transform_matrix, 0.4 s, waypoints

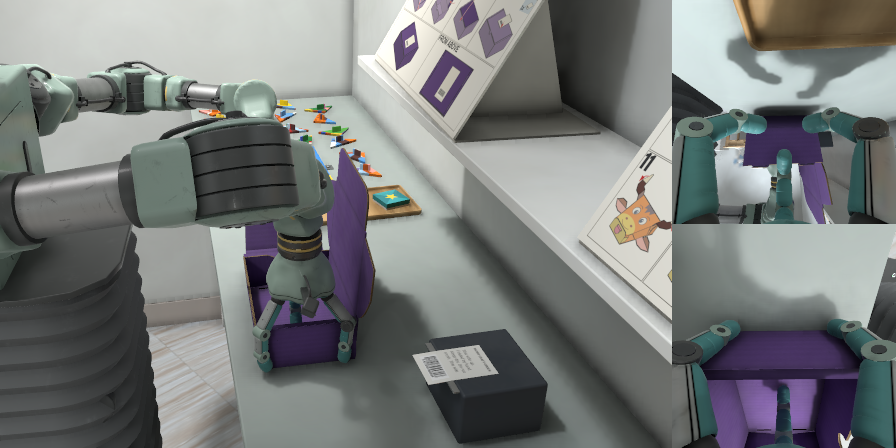R 462 -68 778, 0 -2 -100, -89 46 -1, 111, tips 0 -62 146, 54 30 147, -57 32 146. L 449 260 821, 10 -69 -71, 84 45 -32, 44, tips 0 31 133, 26 -14 132, -26 -14 132. Base. Camera 388 -908 1386, 13 89 -44, 99 -14 1
right matrix: -0.464 -0.886 -0.001 0.462 -0.886 0.463 -0.025 -0.068 0.023 -0.010 -1.000 0.778; gripper: 0.111; thumb: 0.000 -0.062 0.146; index: 0.054 0.030 0.147; middle: -0.057 0.032 0.146
left matrix: -0.539 0.837 0.099 0.449 0.566 0.447 -0.693 0.260 -0.624 -0.317 -0.714 0.821; gripper: 0.044; thumb: 0.000 0.031 0.133; index: 0.026 -0.014 0.132; middle: -0.026 -0.014 0.132
base: 0.000 0.000 0.000

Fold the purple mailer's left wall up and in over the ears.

right matrix: -0.460 -0.888 -0.004 0.461 -0.887 0.460 -0.050 -0.068 0.046 -0.020 -0.999 0.773; gripper: 0.110; thumb: 0.000 -0.061 0.146; index: 0.053 0.030 0.147; middle: -0.057 0.033 0.147
left matrix: -0.474 0.875 0.097 0.450 0.588 0.397 -0.705 0.259 -0.656 -0.277 -0.702 0.810; index: 0.026 -0.015 0.132; middle: -0.026 -0.015 0.132
